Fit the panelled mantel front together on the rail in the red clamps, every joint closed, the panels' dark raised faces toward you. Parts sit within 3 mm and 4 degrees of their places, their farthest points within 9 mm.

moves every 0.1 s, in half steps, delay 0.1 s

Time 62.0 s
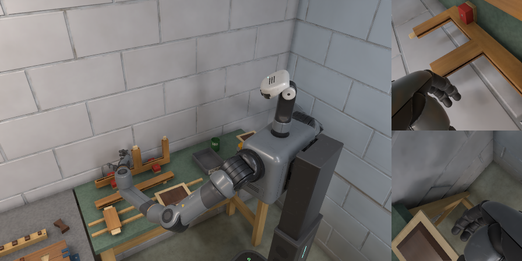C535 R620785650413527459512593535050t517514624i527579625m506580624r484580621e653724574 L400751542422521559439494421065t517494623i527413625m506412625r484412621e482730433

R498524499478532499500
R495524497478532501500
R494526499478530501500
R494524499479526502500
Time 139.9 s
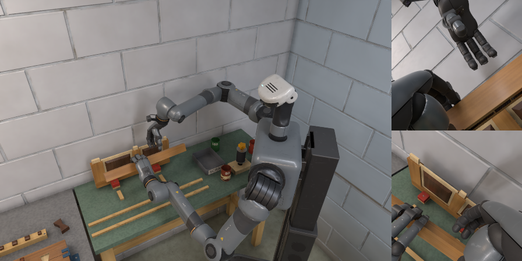C535 R452723534506590457443539573060t517509623i527585625m506585624r484585621e538678589 L434739524450545574522589461033t517481623i525431625m506431624r485431621e523748414

R465520519491514509500
R483512508 L501498498
hold
R503502499500502500500
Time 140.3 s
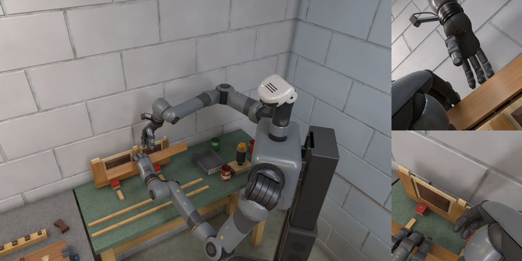C535 R444726538498588452448540576060t517509623i527585625m506585624r484585621e538681588 L435738526450544575521590462033t516481623i525431625m506431624r485431621e524749416

R503500499
hold
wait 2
R502500496 L501498498
L502498496
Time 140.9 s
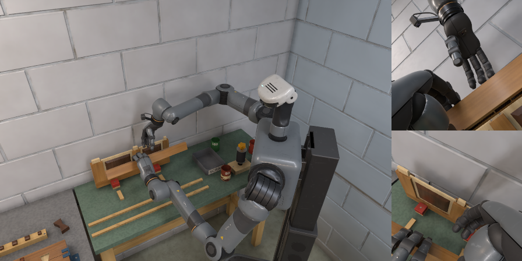C535 R444727538497588452449540576060t517509623i527585625m506585624r484585621e538681588 L435738526450544575521590462033t516481623i525431625m506431624r485431621e524749416

hold
hold
hold
R500510496t500507500i500495500m500495500r500495500
R500522491
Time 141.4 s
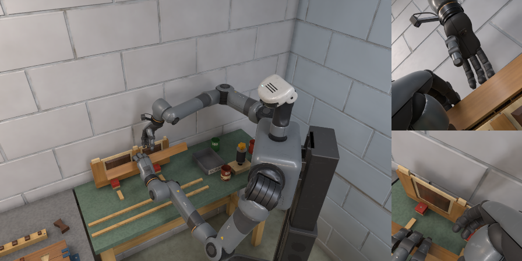C535 R444727538498588452449540576060t517509623i527585625m506585624r484585621e537681588 L435738525450544575521590462033t516481623i525431625m506431624r485431621e524749416

R499530488499500497500i500495500m500495500r500495500
R497530488t500504500i500495500m500495500r500495500
R497528488t500503500i500495500m500495500r500495500
R500526487t500503500i500495500m500495500r500495500
